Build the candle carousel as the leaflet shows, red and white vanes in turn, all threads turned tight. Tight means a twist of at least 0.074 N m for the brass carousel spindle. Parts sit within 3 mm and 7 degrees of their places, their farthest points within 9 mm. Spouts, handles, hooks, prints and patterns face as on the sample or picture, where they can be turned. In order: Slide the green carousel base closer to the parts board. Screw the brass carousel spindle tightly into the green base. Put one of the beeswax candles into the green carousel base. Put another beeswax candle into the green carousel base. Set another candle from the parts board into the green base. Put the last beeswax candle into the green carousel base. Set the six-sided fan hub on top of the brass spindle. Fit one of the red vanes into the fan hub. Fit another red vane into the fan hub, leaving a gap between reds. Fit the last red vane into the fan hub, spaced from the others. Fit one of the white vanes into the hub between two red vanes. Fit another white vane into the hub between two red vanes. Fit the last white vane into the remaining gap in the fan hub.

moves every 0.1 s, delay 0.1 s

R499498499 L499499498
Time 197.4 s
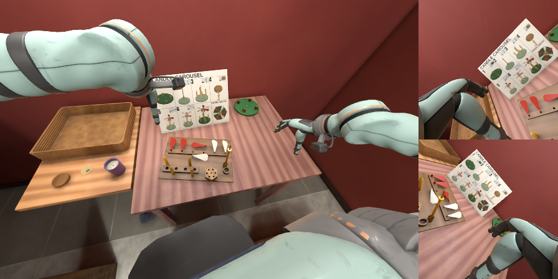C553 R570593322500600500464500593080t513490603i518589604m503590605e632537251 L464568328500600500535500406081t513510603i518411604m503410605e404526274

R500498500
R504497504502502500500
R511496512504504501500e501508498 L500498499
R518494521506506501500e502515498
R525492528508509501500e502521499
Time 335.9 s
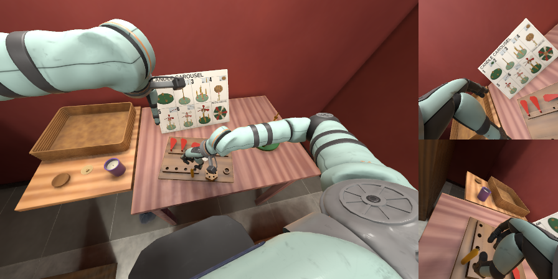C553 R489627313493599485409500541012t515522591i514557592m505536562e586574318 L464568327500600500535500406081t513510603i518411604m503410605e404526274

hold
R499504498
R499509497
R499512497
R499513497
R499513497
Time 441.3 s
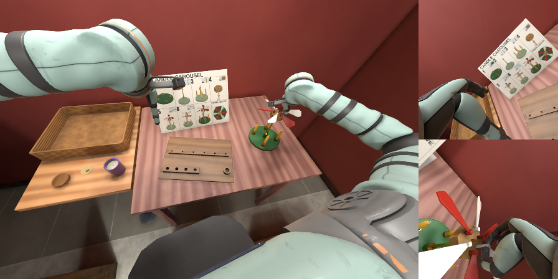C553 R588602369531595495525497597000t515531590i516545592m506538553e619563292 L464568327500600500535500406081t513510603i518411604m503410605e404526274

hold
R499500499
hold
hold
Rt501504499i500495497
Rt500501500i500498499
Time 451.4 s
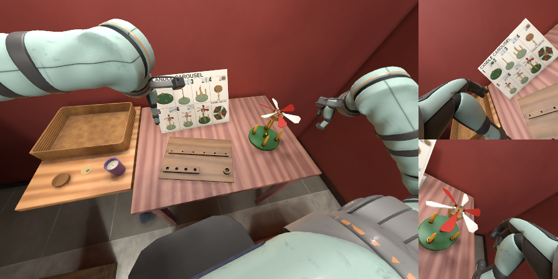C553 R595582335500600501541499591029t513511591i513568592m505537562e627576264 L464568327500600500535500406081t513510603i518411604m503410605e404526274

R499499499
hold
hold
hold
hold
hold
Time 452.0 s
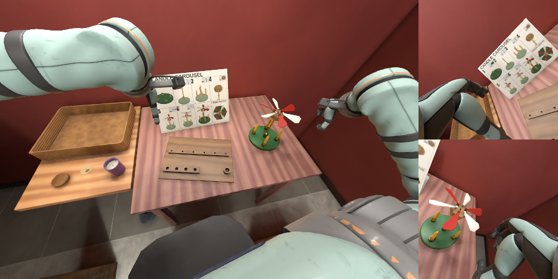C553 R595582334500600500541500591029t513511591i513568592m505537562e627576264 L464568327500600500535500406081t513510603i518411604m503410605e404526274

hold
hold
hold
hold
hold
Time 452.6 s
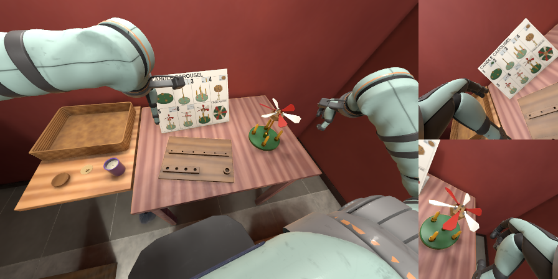C553 R595582334500600500541500591029t513511591i513568592m505537562e627576264 L464568327500600500535500406081t513510603i518411604m503410605e404526274

done
